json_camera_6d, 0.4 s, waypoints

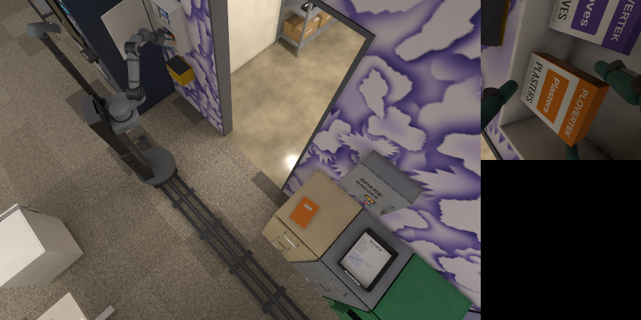R -552 -991 2104, 54 -22 81, -36 -93 -1, 109. Base. Camera 1760, 1 -38 -92
{"arm": {"position": [-0.552, -0.991, 2.104], "rotation": [-0.758, 0.289, 0.584, -0.364, -0.931, -0.011], "gripper": 0.109}, "base": [0.000, 0.000, 0.000]}

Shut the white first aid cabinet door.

{"arm": {"position": [-0.627, -0.932, 2.057], "rotation": [-0.759, 0.289, 0.584, -0.363, -0.932, -0.012], "gripper": 0.109}, "base": [0.000, 0.000, 0.000]}
